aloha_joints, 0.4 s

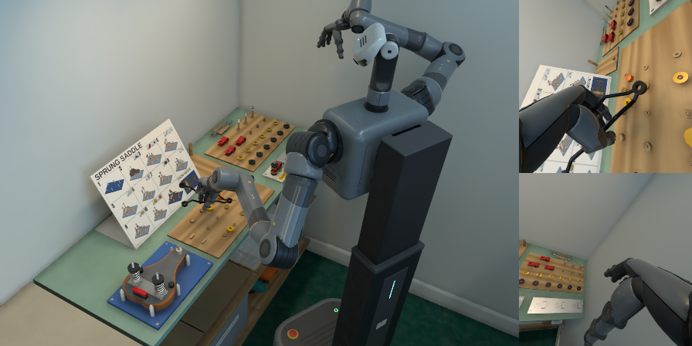R joints 61 87 -32 123 80 -85 53, 551 -253 501, 0 0 -100, 100 0 0, 96, tips 17 -13 122, 29 106 123, 6 107 125, -18 107 121. L joints -27 34 -7 126 9 -54 -4, 425 369 97, 12 35 -93, -95 32 0, 16, tips 16 -26 123, 25 -62 124, 6 -56 123, -13 -42 57. Torso joints 759. Base. Camera -789 953 1287, 65 -44 -62, -54 -84 3
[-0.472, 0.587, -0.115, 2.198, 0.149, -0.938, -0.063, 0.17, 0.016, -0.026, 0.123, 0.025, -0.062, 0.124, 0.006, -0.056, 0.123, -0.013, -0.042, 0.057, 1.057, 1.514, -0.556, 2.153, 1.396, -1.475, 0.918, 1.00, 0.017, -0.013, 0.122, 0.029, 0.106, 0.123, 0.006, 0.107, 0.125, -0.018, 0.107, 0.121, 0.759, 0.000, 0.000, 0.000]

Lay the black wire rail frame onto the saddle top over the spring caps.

[-0.635, 0.513, 0.080, 2.249, 0.121, -0.958, 0.030, 0.01, 0.018, -0.034, 0.122, 0.025, -0.059, 0.123, 0.006, -0.054, 0.122, -0.013, -0.042, 0.056, 1.058, 1.514, -0.556, 2.152, 1.396, -1.477, 0.917, 1.00, 0.017, -0.013, 0.122, 0.029, 0.106, 0.124, 0.006, 0.107, 0.125, -0.018, 0.107, 0.121, 0.759, 0.000, 0.000, 0.000]
